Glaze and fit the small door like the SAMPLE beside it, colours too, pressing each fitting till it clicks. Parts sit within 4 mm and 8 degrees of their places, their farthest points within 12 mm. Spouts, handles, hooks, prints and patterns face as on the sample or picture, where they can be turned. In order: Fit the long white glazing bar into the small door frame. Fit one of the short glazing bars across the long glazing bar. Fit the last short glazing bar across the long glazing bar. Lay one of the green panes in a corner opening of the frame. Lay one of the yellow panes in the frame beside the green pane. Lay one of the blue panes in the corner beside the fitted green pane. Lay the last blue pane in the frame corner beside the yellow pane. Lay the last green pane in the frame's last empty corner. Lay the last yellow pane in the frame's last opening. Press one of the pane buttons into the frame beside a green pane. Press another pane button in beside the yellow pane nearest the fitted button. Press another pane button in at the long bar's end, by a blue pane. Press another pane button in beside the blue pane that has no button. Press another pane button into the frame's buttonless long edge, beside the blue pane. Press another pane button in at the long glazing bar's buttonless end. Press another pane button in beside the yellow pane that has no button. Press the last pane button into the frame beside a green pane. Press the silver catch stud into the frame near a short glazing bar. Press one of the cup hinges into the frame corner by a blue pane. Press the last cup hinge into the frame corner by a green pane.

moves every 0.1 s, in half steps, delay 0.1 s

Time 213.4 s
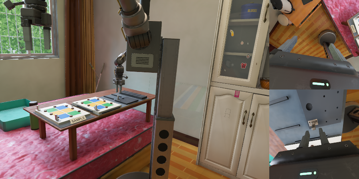C514 R468616678500600500578500438032e502501704 L414510422500600500504500600110e475431413

R500512503
hold
hold
hold
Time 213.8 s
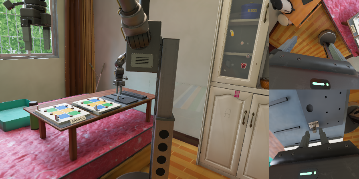C514 R468619679500600500578500438032e501502703 L414510422500600500504500600110e475431413

hold
hold
R497500500
hold
hold
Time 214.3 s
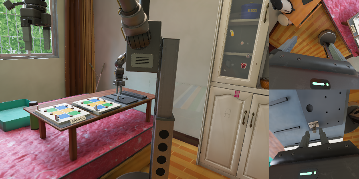C514 R468619679500600500578500438032e501502703 L414510422500600500504500600110e475431413

hold
R500518500
R500536500
R500550500
R500552500
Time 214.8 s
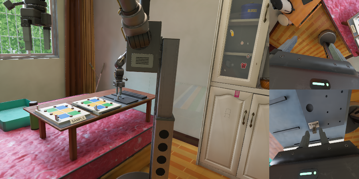C514 R468623679500600500578500438032e498505703 L414510422500600500504500600110e475431413

R500548500
R500540500e472520492
R500524500e479514493
hold
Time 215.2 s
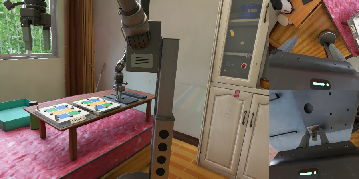C514 R468632679500600500578500438032e493510701 L414510422500600500504500600110e475431413

hold
R500498500500500500468
hold
hold
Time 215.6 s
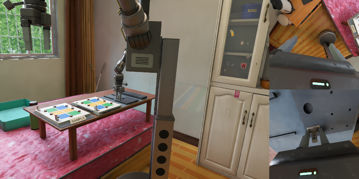C514 R467633679500600500578500438021e493510701 L414510422500600500504500600110e475431413

hold
hold
hold
R500478500
R500456500
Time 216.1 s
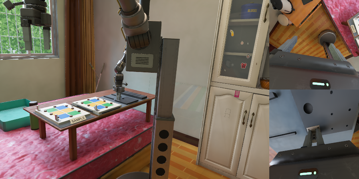C514 R467632679500600500578500438014e493509701 L414510422500600500504500600110e475431413

R491436497
R480434489
R446450473
R412474459
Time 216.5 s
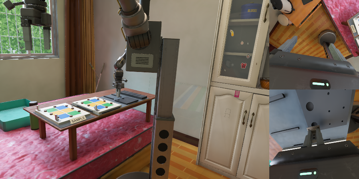C514 R465620677499600500578500438014e496504703 L414510422500600500504500600110e475431413

R385494447
R373500441e385528464
R369500437e376524453
R370498439
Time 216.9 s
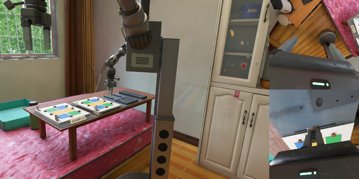C514 R442619667500600500578500438014e475509696 L413510422500600500504500600110e475431413

R372500440
R372500440
R372500440
R372498440e397510414
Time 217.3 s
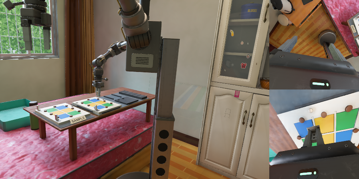C514 R416619655500600500578500438014e453514683 L414510422500600500504500600110e475431413

R370498439
R375498440
R384502444
R404506455
